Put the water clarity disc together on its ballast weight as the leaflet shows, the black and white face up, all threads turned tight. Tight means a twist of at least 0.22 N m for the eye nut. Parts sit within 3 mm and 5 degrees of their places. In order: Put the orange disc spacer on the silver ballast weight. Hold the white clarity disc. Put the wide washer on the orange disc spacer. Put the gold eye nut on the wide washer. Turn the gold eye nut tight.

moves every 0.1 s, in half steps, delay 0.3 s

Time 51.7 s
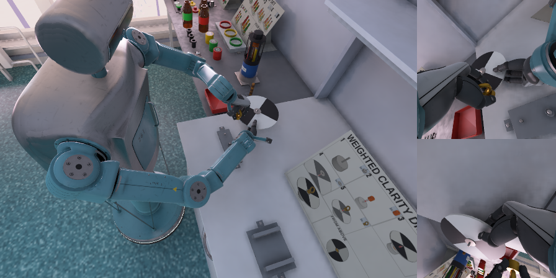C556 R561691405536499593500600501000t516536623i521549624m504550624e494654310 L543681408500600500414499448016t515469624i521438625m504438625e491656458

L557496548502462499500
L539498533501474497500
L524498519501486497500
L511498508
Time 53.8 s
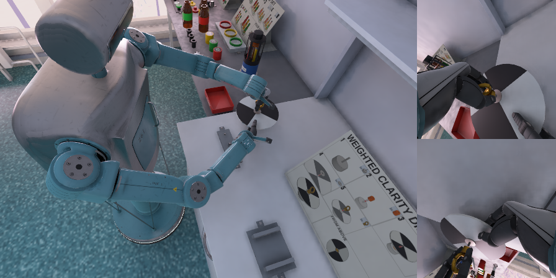C556 R561691405536499593500600501000t516536623i521549624m504550624e494654310 L566682421501600503444503417016t515469624i521438625m504438625e500650448

L500512500
L501508502
L501504502
hold
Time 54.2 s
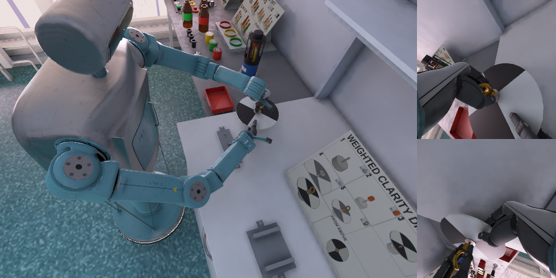C556 R561691405536499593500600501000t516536623i521549624m504550624e494654310 L567683421501600503444503417016t515469624i521438625m504438625e499650448

hold
L501504502500522500500
L501504502500548500500
L499504503500578500500e465490577
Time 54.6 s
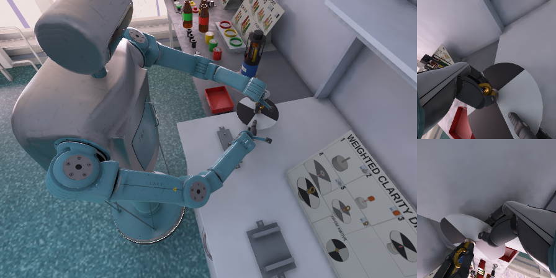C556 R561691405536499593500600501000t516536623i521549624m504550624e494654310 L567684421501600503444503417016t515469624i521438625m504438625e499651448

L499504503500602500500
L497504502500614500500t501483494m501505498
L497504502500616500500
L498504501501614502500
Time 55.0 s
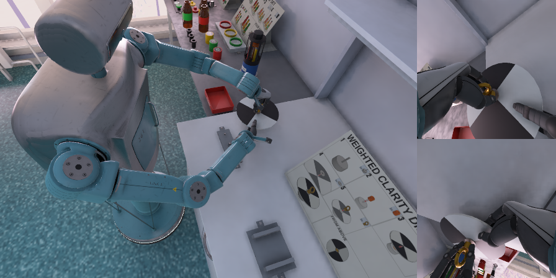C556 R561691405536499593500600501000t516536623i521549624m504550624e494654310 L567684421502600502416503446016t516469624i521438625m504439625e495650456

L497504502499612503500e481460545
L497504504498604501500
L500504504497596499500
L500504504498594501500t500491498i500507498m500503499
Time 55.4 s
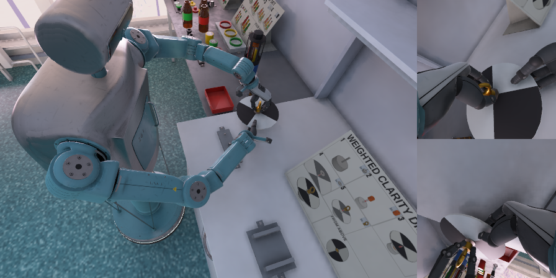C556 R561691405536499593500600501000t516536623i521549624m504550624e494654310 L566684421502600501403502525016t516469624i521438625m504439625e486645472

L502504503500598500500t500499500i500501500m500501500
L501504502500592500500t500501500i500499500m500499500
L501504502500558500500t499501500m500498500
L500500500t499502500i500499500m500497500
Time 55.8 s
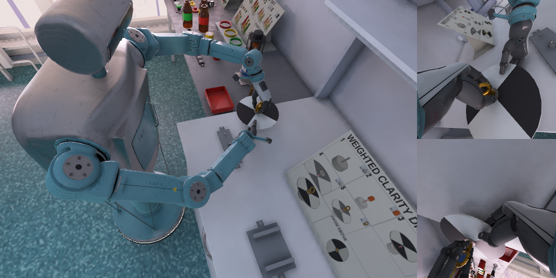C556 R561691405536499593500600501000t516536623i521549624m504550624e494654310 L566684421501600499442502581016t516469624i521437625m504438625e488640474

L499490498503494501500t499502500i500498500m500497500
L501478497504476503500t499507500i500493499m500493500
L501462497504448503500t499506500
L501448497504422503500t500495500i500505500m500504500e470476544
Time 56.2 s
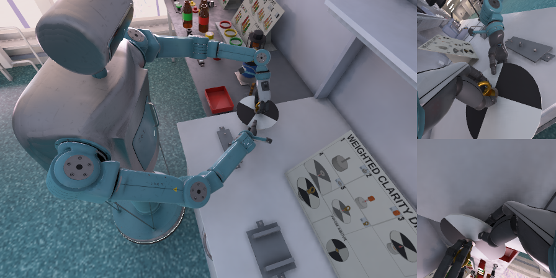C556 R561691405536499593500600501000t516536623i521549624m504550624e494654310 L566684422501600498472502596021t516471624i521435626m504436625e495639467

L501446497504410503500t500494500i500505500m500504500e478476535
L503452498503404505500t500494500m500505500e494482515
L504466500503400510500t500499500i500501500m500499500
L505480502503396510500t500496499i500503500m500501500
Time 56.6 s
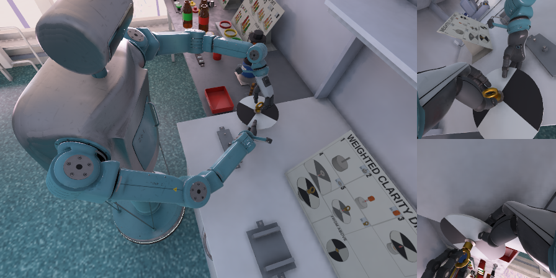C556 R561691405536499593500600501000t516536623i521549624m504550624e494654310 L566676422499600502435498576025t515473624i521433626m504433625e491636472

L504492503501394511500t500499500i500501500m500501500
L502498503500392512500i500501500m500501500
L502502503498392513500t500493498i500505498m500502499
L500502504497394511500t500501500i500501500m500501500
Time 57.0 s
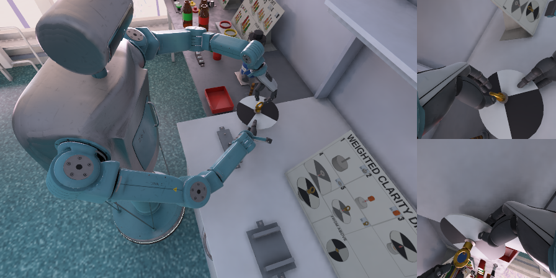C556 R561691405536499593500600501000t516536623i521549624m504550624e494654310 L567669422492600501401491514018t515469624i521436625m504435625e492633472

L498500505496394509500t500495499i500503500m500502500
L495502503493394508500t501490497i499506498m500503499e534486446
L494504501491394508500t500502501i500500501m500501501e531460462
L495502503490394506500t500502500i500500501m500501500e529448470
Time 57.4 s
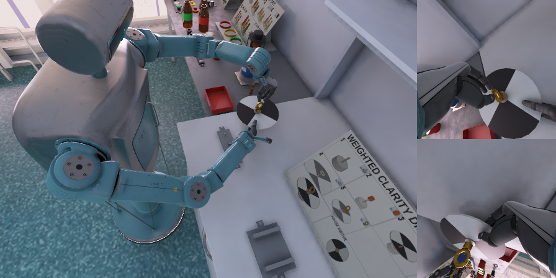C556 R561691405536499593500600501000t516536623i521549624m504550624e494654310 L567669422487599490420484442014t515466623i521439625m504437625e500635462

L494502501493392504500t500497499i500503499m500502499e525446470
L495500498497394502500t500503501i500498500m500501500e523452464
L497498499500410500500m500499501e518462467
L497498499500432500500m500499501e513474474
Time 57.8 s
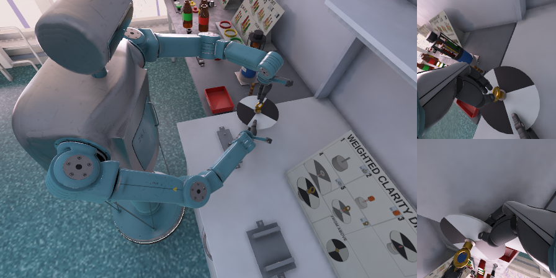C556 R561691405536499593500600501000t516536623i521549624m504550624e494654310 L566669422496597476484476404010t515464623i521441625m504439625e506629454

L497500499500460500500
hold
hold
L502500499500500500500
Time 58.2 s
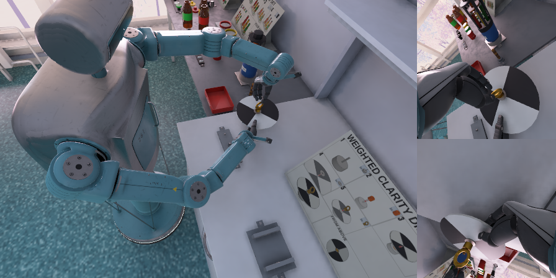C556 R561691405536499593500600501000t516536623i521549624m504550624e494654310 L566669422510597477540475412013t515467624i521439625m504439625e510621447

hold
Rt504531485
L500506500500512500500e499490507
L502522499500534500500e497484515
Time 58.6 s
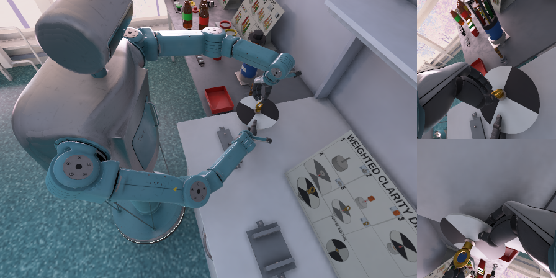C556 R561691405536499593500600501000t516536623i521549624m504550624e494654310 L566669422511597478543475413014t515467624i521438625m504439625e510620447

L504530500500564500500e492482527
L506528503500594500500e485486543
L506518503500614500500e477490554
L505508502500620500500i500501500
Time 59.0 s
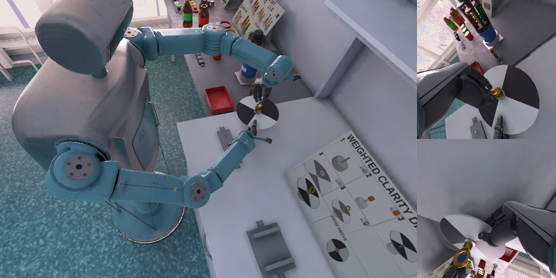C556 R561691405536499593500600501000t515536623i521549624m504550624e494654310 L566672421507597477528476407014t515467624i521438625m504439625e510619448

L506500499500620500500
L505500497500620500500t499500500
L505502497498622501500
L504500495498622501500i500502500
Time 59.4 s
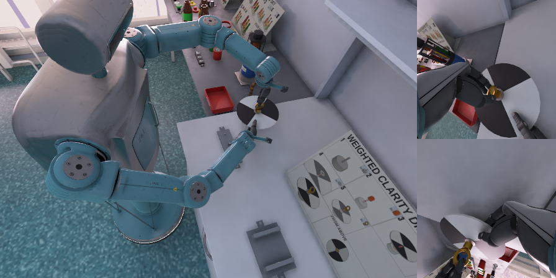C556 R561691405536499593500600501000t515536623i521549624m504550624e494654310 L566675422488597479452476416015t516468624i521438625m504439625e506616458

L503500494500620500500
L502500495500618500500
L502500495500618500500t498499500e496502505
L500500496500616500500
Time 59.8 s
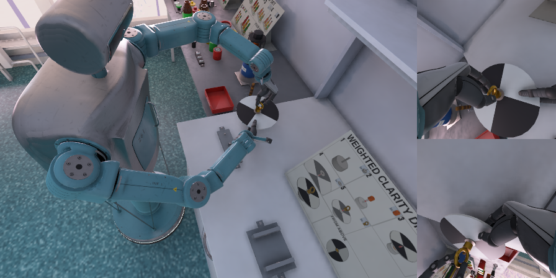C556 R561691405536499593500600501000t515536623i521549624m504550624e494654310 L567675422475597496405475484015t516469625i521438626m504439625e500617467

L500500496500616500500t498498499
L498502497500618500500
L497500495500622500500i501502499
L495500496501624502500t498497499
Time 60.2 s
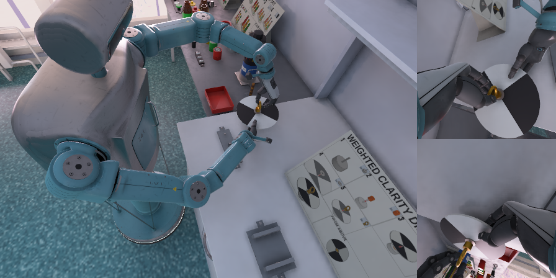C556 R561691405536499593500600501000t515536623i521549624m504550624e494654310 L567675421481597516424475560016t515469625i521438626m504439625e499618468

L496496497501594502500
L500486500500506500500e503488498
L504476503502424499500i499501500e480480541
L502470503500386500500i499500500e471476555
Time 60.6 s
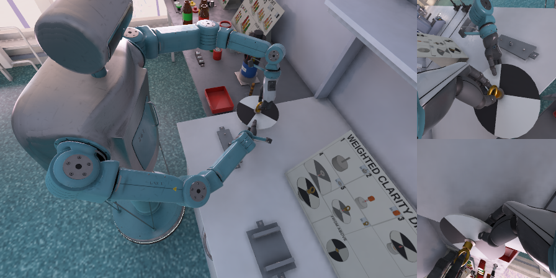C556 R561691405536499593500600501000t515536623i521549624m504550624e494654310 L567675421499597525496475597014t516468624i522439625m504439625e504621460

L503474505500378500500t500500501i499499500
L503484505500380500500t501501501i500499500
L503492505498382501500
L500498504497382499500
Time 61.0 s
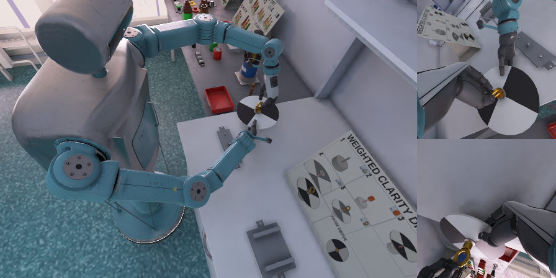C556 R561691405536499593500600501000t515536623i521549624m504550624e494654310 L567671421487597522449475582012t514466624i521440625m504439625e502618464

L498500505500380500500e503486496
L498500505500378500500
L497498504499378498500
L496502505500378500500e525496463
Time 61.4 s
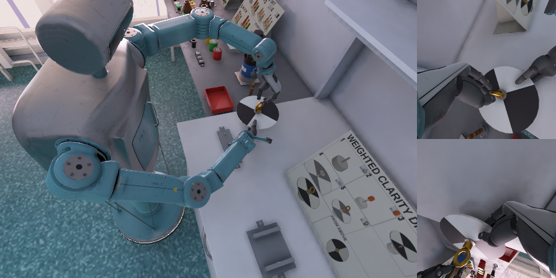C556 R561691405536499593500600501000t515536623i521549624m504550624e494654310 L567669422475597504404475515013t515467625i521439625m504439625e499615469

L495502503500378500500e531488453
L496500500502378499500
L493500499500378500500
L493500499500378500500e528506443
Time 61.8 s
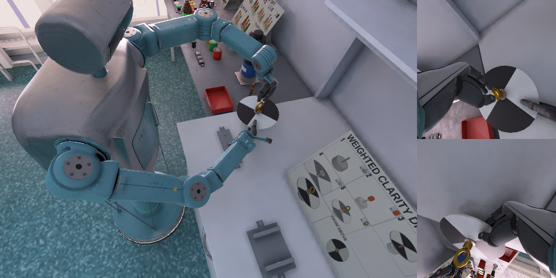C556 R561691405536499593500600501000t515536623i521549624m504550624e494654310 L567669422481597483428475436013t515467625i521439625m504439625e502613464

L494500497501384502500
L495504496501404502500
L496512497500438500500e511496471
L500520500500492500500e502492495
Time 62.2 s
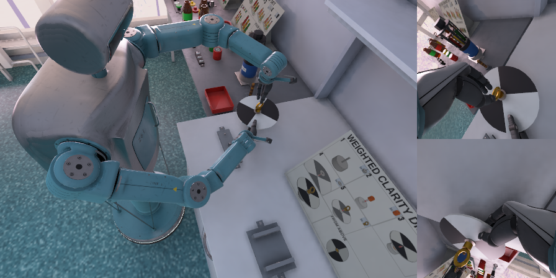C556 R561691405536499593500600501000t515536623i521549624m504550624e494654310 L566669422501597475503475403013t515467625i521439625m504439625e508613454

L503526501500542500500e496498514
L504528503500584500500e489502534
L506522503500610500500e480498550
L505510502500620500500e476500555
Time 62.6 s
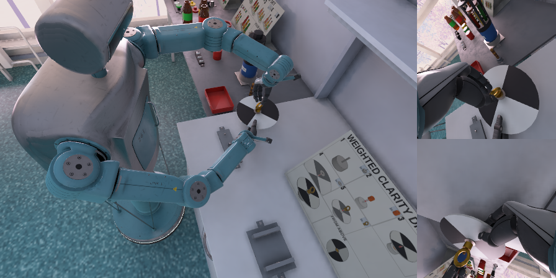C556 R561691405536499593500600501000t515536623i521549624m504550624e494654310 L566672421508597477531475408013t515467625i521439625m504439625e510613448

L506504499500620500500
L506500499498622501500
L505500497498622501500i500501500
L504500495500622500500t500499499e474500540
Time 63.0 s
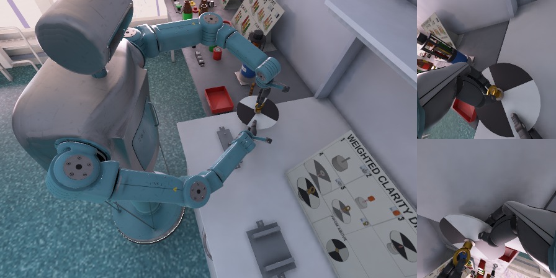C556 R561691405536499593500600501000t515536623i521549624m504550624e494654310 L566675422489597478457476413015t515468625i521438625m504439625e506613456

L504500495500620500500
L503500494500618500500
L502500495498616501500
L502500495500616500500i500502500
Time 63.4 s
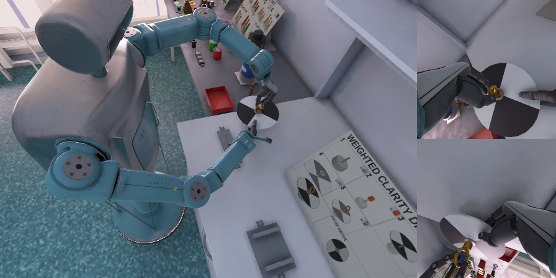C556 R561691405536499593500600501000t515536623i521549624m504550624e494654310 L567675422475597495406475478015t515468625i521438626m504439625e501614466

L499500494500616500500e508510489
L497500495500618500500
L497500495500618500500t499498500
L495500496500618500500
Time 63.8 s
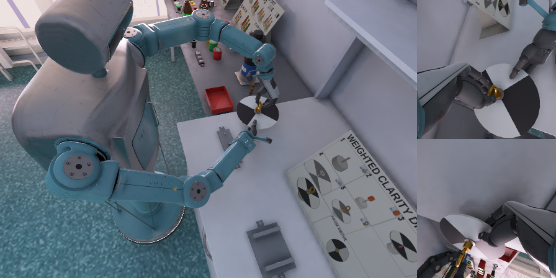C556 R561691405536499593500600501000t515536623i521549624m504550624e494654310 L567675421479597515421475555015t516469624i521439626m504439625e499616468

L496500497500614500500t498497499
L499492498500544500500e514492476
L503482501503450501500t498497499i500501499
L505472504503394501500
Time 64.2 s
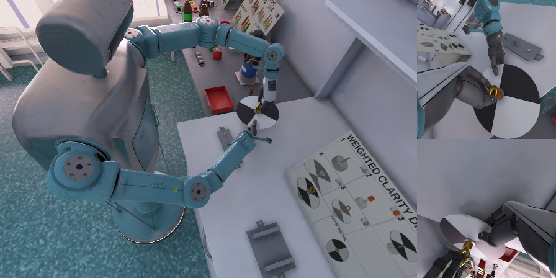C556 R561691405536499593500600501000t515536623i521549624m504550624e494654309 L567675421497597525489475596015t516469625i521439626m504439625e504619461

L503472505500380500500i500499500
L503480505499380498500t501501500e474472540
L501490506499382498500e482472526
L501496506499384498500t501501501
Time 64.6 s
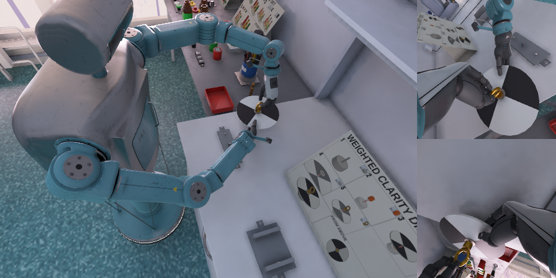C556 R561691405536499593500600501000t515536623i521549624m504550624e494654310 L567671421488597523456474586012t514466624i521440625m504439625e503617463

L501500506498384501500
L498500505498382501500
L497498504500380500500e517488477
L496498505502378499500
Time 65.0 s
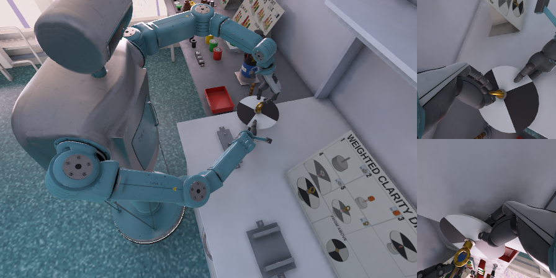C556 R561691405536499593500600501000t515536623i521549624m504550624e494653310 L567669422476597507406475524014t515467624i521439625m504439625e499612469

L495500503502378499500
L495502503500378500500e528494452
L496502500500378500500
L495500498502378499500e528496443
